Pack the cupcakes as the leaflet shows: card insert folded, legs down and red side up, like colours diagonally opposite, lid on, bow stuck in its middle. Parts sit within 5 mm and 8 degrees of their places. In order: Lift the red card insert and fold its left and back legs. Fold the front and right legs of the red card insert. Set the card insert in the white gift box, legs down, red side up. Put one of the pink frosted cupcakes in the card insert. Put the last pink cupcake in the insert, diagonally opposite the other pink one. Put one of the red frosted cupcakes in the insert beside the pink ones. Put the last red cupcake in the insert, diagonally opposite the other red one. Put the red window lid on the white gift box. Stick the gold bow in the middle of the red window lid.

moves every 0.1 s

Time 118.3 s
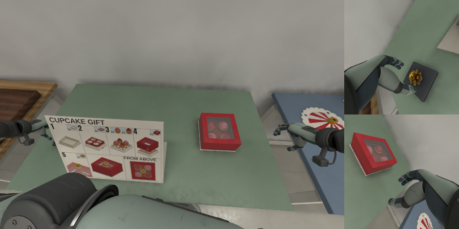C555 R602619304500600500474500597050t512508604i520571605m505571605r492534555e625572217 L358651331500600500475500403061t513497605i520424606m505424605r492466556e376593250 E514555

L502526499t500496500i500502500m500505500
L502524499t500497500i500502500m500504500
L501517499t500499500i500498500m500501500
L500509499t500495500i500502500m500502500r500500499
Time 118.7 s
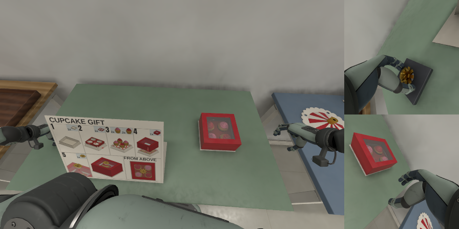C555 R602619304500600500474500597050t512508604i520571605m505571605r492534555e625572217 L358660330500600500475500403054t513493605i520426606m505427605r492466556e377595250 E514555

L500504499t500499500i500500499
Li500502500
L501499499t500499500i500499500m500501500
Lt500501500i500502500
Lr500500501
hold
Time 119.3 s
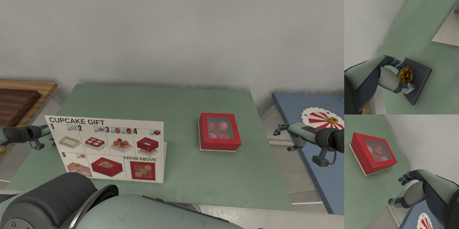C555 R602619304500600500474500597050t512508604i520571605m505571605r492534555e625572217 L358660331500600500475500403051t513492605i520429605m505429605r492466556e377596250 E514555

Lt500499500m500502500
L500500499t500496500i500504500m500505500
L500501499i500505500m500505500
Lt500496500i500505500m500505500
Lt500496500i500505500m500500499
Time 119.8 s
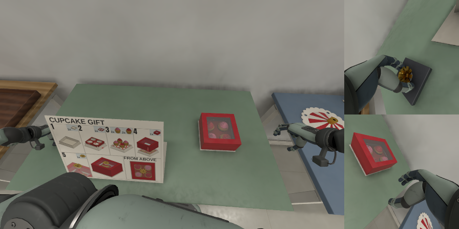C555 R602619304500600500474500597050t512508604i520571605m505571605r492534555e625572217 L358661331500600500475500403043t513489605i520433605m505433605r492466556e377596251 E514555

Lt500496500i500501500m500499500
Lt500500499m500501500
Lt500496500i500503500m500504500r500500499
Lt500492499i500506499m500506499r500500497
Lt501489498i500507499m500507498
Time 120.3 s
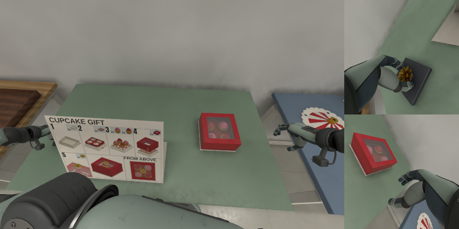C555 R602619304500600500474500597050t512508604i520571605m505571605r492534555e625572217 L358661331500600500475500403039t513486605i520434605m505434605r492466554e377596250 E514555

hold
Lt501489498i499507499m500507499r500500498
Lm500507499r500500498
L500496498r500500498
L500492499r500500498
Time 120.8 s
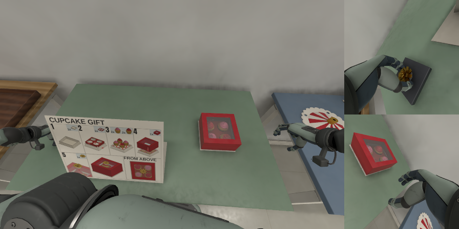C555 R602619304500600500474500597050t512508604i520571605m505571605r492534555e625572217 L358660330500600500475500403036t513485604i520436605m505436605r492466551e377596250 E514555

L501486499
L501482500t500494500i500503500m500503500r500500498
L501483499r500499498
L500485499i500502500
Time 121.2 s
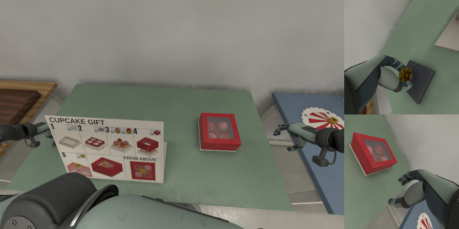C555 R602619304500600500474500597050t512508604i520571605m505571605r492534555e625572217 L358654331500600500475500403035t513484605i520437605m505437605r492466549e376594250 E514555

L500491499i500504500m500504499
Lt500496499i500503500m500503499r500499500
Lr500500501
Lt499497500i500502500r500500502
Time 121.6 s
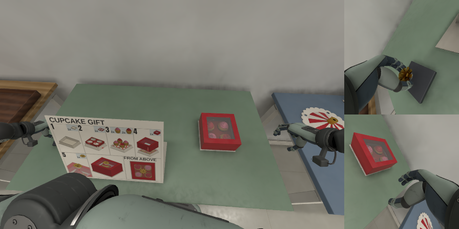C555 R602619304500600500474500597050t512508604i520571605m505571605r492534555e625572217 L358652331500600500475500403034t513484604i520438605m505437605r492465549e376593250 E514555

Lt499498500i500501500m500502500
Lm500501500r500500502
L501499499t500498500r500501502
Lr500501502
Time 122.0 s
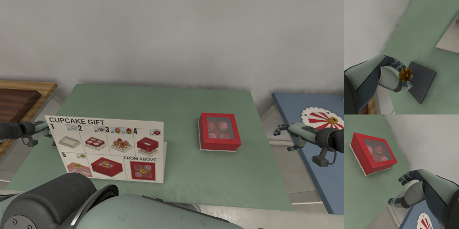C555 R602619304500600500474500596050t512508604i520571605m505571605r492534555e625572217 L358652331500600500475500403035t512485605i520438606m505437605r492466551e376593250 E514555

Lt501499500r500501502
hold
Lr500500501
Lr500500501
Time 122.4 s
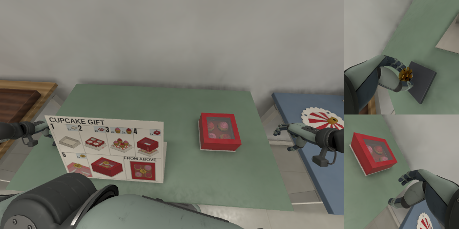C555 R602619304500600500474500596050t512508604i520571605m505571605r492534555e625572217 L358652331500600500475500403035t513486605i520438606m505437605r492466553e376593250 E514555

L501497503500501500500
L503492509500504500500r500500501
L506486520500509500500
L510479530500513500500
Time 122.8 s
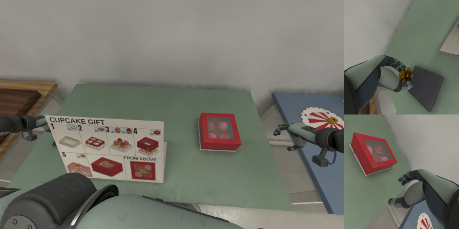C555 R602619305500600500474500597050t512508604i520571605m505571605r492534555e625572217 L360648337500600500466500406036t513486605i520438606m505437605r492466554e376590255 E514555

L516474537500516500500
L522472539500518501500i500500499
L529472536500518501500
L535473531500517500500
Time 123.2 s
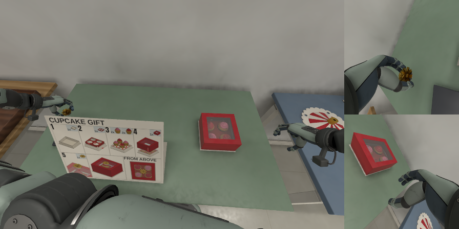C555 R602619304500600500474500596050t512508604i520571605m505571605r492534555e625572216 L370637353499600500443500418036t513486605i520437605m505437605r492466554e377577274 E514555

L540476525500516500500
L545479519500516500500t500497500i500501501
L550482513500516500500
L553485509500516500500t500496499r500500499
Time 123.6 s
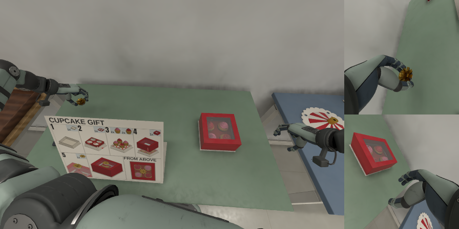C555 R602619304500600500474500597050t512508604i520571605m505571605r492534555e625572216 L391628362499600500424499435036t513485605i520437606m505437605r492466554e382569284 E514555

L554488504500516499500t500497499
L554490500500515499500
L555492498500515500500t500499500
L556494496500514500500
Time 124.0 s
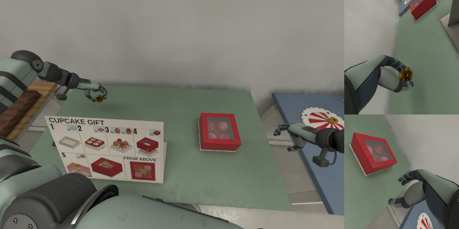C555 R602619304500600500474500597050t512508604i520571605m505571605r492534555e624572216 L414624362499600500411499454036t513486605i520437606m505437605r492466553e384566289 E514555

L556496494500514500500r500500501
L555496492501514499500
L555497491501513499500
L554499491500512500500m500501500
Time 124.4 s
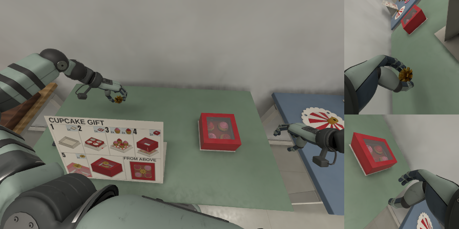C555 R602619304500600500474500597050t512508604i520571605m505571605r492534555e624572216 L438623359499600500404500472036t513486605i520437606m505437605r492466554e388563294 E514555

L554500490500512500500
L555500490500512499500
L555501489500512499500
L554501489500511500500
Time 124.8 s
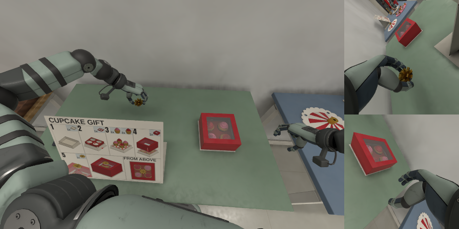C555 R602619304500600500474500597050t512508604i520571605m505571605r492534555e624572216 L462624355499600500401499490036t513486605i520437606m505437606r492466554e396559302 E514555

L553502488500510500500
L554503487500510499500e530499524
L553503487500510499500e531501523
L553504488500510500500
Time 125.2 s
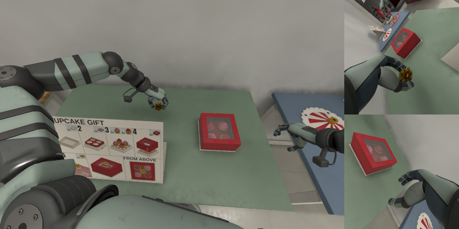C555 R602619304500600500474500597050t512508604i520571605m505571605r492534555e624572216 L486625350499600500400499505036t513486605i520437606m505437606r492466554e408558312 E514555

L554504488500509500500
L553505487500508499500
L553505487500508499500
L553505487500508500500e546506516
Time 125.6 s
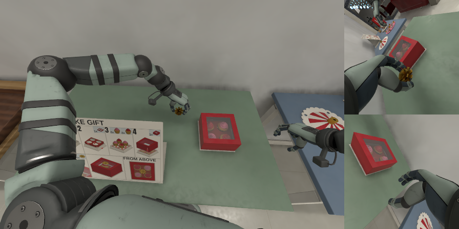C555 R601619304500600500474500597050t512508604i520571605m505571605r492534555e624572216 L509628345499600499402499518036t513486605i520437606m505437606r492466554e425557320 E514555

L553505487501508500500
L552506486501507499500
L552506486500506499500
L551506486500506499500
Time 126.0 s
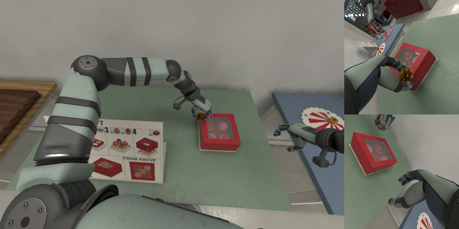C555 R601620304500600500474500597050t512508604i520571605m505571605r492534555e624572216 L533631339499600500404500528036t513486605i520437606m505437606r492466554e446559324 E514555

L550507486500506500500
L548507487500505500500
L540505489500504500500
L527503492501503499500
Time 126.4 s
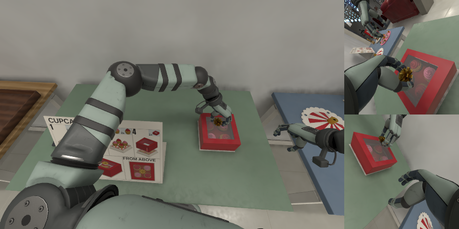C555 R601620304500600500474500597050t512508604i520571605m505571605r492534555e623572216 L552633334499600499406499535036t513486605i520437606m505437606r492466554e467562322 E514555

L515501495
hold
hold
hold
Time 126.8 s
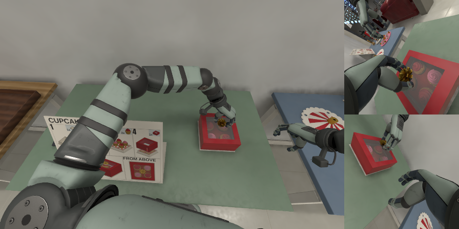C555 R601619304500600500474500596050t512508604i520571605m505571605r492534555e624572216 L555634334500600500407500536036t513486605i520437606m505437606r492466554e471563321 E514555

hold
hold
hold
L497500499
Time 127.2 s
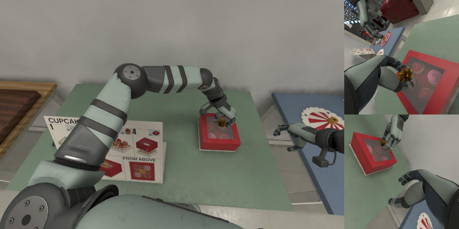C555 R601620304500600500474500596050t512508604i520571605m505571605r492534555e623572216 L555634334500600500407500536036t513486605i520437606m505437606r492466554e471563321 E514555

hold
hold
hold
L499503500
L500507500
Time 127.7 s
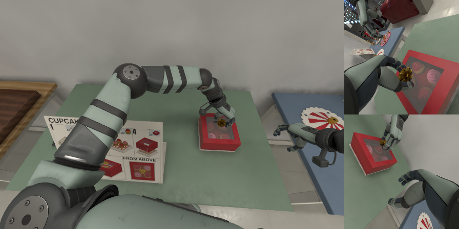C555 R601620304500600500474500596050t512508604i520571605m505571605r492534555e624572216 L554635334500600500407500536036t513486605i520437606m505437606r492466554e471563321 E514555

L500512499499501500500e506513500
L500514499
L500513500500500500500
L500511500
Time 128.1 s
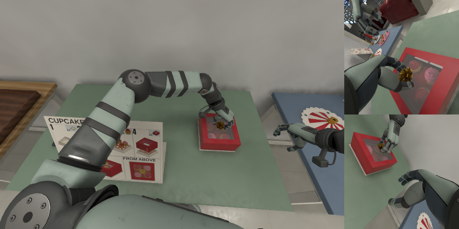C555 R601620304500600500474500597050t512508604i520571605m505571605r492534555e624572216 L555640334500600499407500536036t513486605i520437606m505437606r492466554e472568321 E514555

L499507499
L498503499
hold
hold
Lt500499500
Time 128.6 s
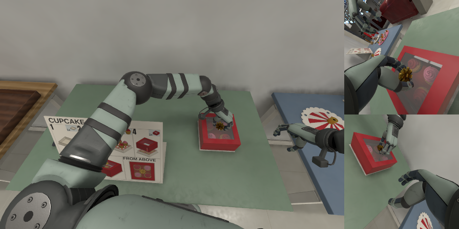C555 R601620304500600500474500597050t512508604i520571605m505571605r492534555e624572216 L555643334500600500407500536037t513486605i520437606m505437606r492466554e473569321 E514555

Li500501500m500501500
Lt500501500i500499500m500499500
hold
Lt500501500i500498500m500498500
Lt500502500
Lt500504500i500497500m500497500
Lt500506500i500492500m500494500
Lt500506500i500492500m500493500r500500501
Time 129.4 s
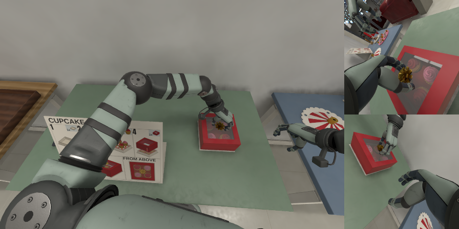C555 R601620304500600500474500596050t512508604i520571605m505571605r492534555e624572216 L555643334500600500407500536048t513492605i520431606m506431606r492466554e473569321 E514555

Lt500504500
hold
hold
L499498499
L499492499
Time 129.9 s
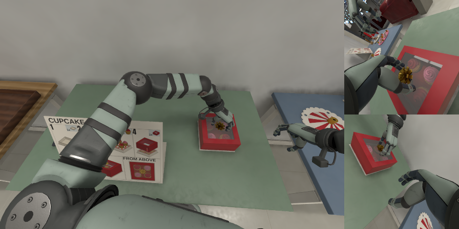C555 R601620304500600500474500597050t512508604i520571605m505571605r492534555e624572216 L555642334500600500407500536055t513495605i520427606m506428606r492466555e473569321 E514555

L498486499
L493483501
L489484503
L483489505
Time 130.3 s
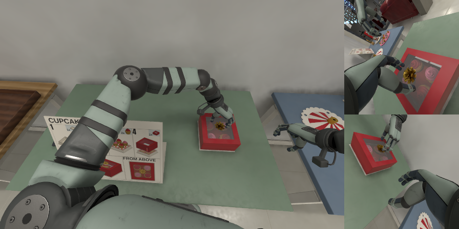C555 R601620304500600500474500597050t512508604i520571605m505571605r492534555e623572216 L552636335500600500407500536055t513495605i520427606m506428606r492466555e470565321 E514555

L480497506
L484503505
L491505502
L496505500
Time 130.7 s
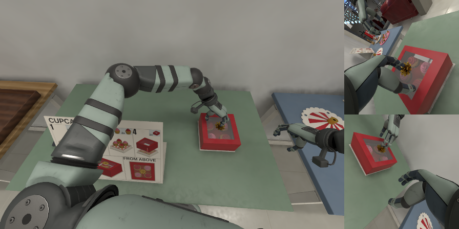C555 R601620304500600500474500596050t512508604i520571605m505571605r492534555e624572216 L547637337500600500407500536055t513495605i520427606m506427605r492466555e465564323 E514555

L498504499
L498504499
Li499500499
hold
hold
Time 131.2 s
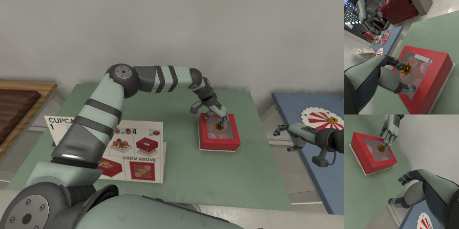C555 R601620304500600500474500597050t512508604i520571605m505571605r492534555e624572216 L547637338501600500407501536055t513495605i520427605m506428605r492466555e465564323 E514555

L498498499t500502500i500498500m499497500
L497492499t500505499i500494500m499492500
L495480499t500509500i500491500m500489500
L491471499t500511500i500492501m500489500e492486499
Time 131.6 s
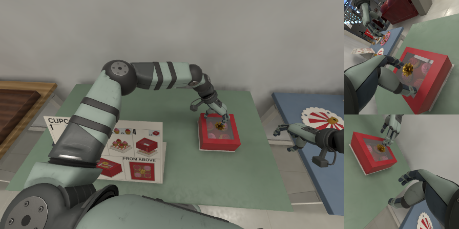C555 R601620304500600500474500596050t512508604i520571605m505571605r492534555e623572216 L546631337500600500407500536070t513501605i520420605m505418605r492466555e464561322 E514555

L483465500i500494500m500494500
L475464500i500496500
L469463502
L466465502
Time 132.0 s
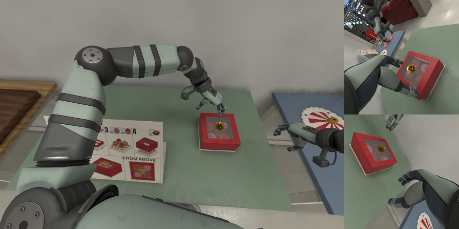C555 R601619304500600500474500597050t512508604i520571605m505571605r492534555e624572216 L535616339500600500407500536080t513507604i520414605m505414605r492466555e453552322 E514555

L467467501
L470471501
L477478501
L485486500
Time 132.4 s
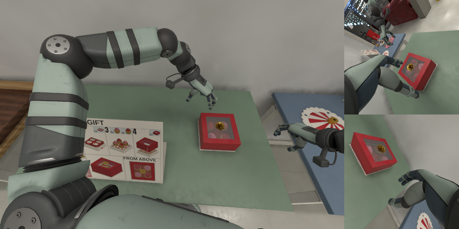C555 R601619304500600500474500596050t512508604i520571605m505571605r492534555e624572216 L524605339500600500407500536080t513507604i520414605m505414605r492466555e442545319 E514555

L493493500
L497498500
hold
hold
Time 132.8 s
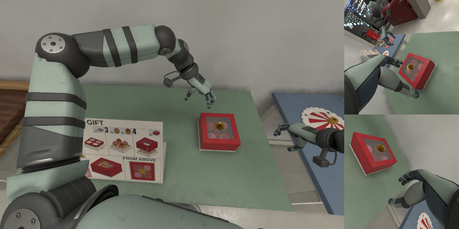C555 R601619304500600500474500597050t512508604i520571605m505571605r492534555e624572216 L523604339500600499407500536080t513507604i520414605m505414605r492466555e441544319 E514555

hold
hold
hold
hold
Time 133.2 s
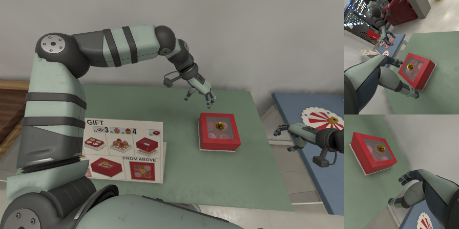C555 R601619304500600500474500596050t512508604i520571605m505571605r492534555e624572216 L523604339500600499407500536080t513507604i520414605m505414605r492466555e441544319 E514555

hold
hold
hold
hold
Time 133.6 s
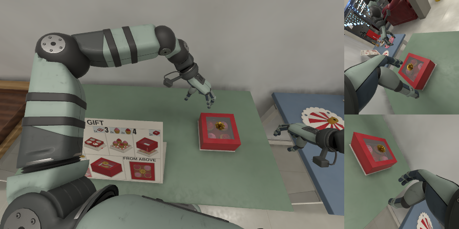C555 R601619304500600500474500596050t512508604i520571605m505571605r492534555e624572216 L523604339500600499407500536080t513507604i520414605m505414605r492466555e441544319 E514555

done
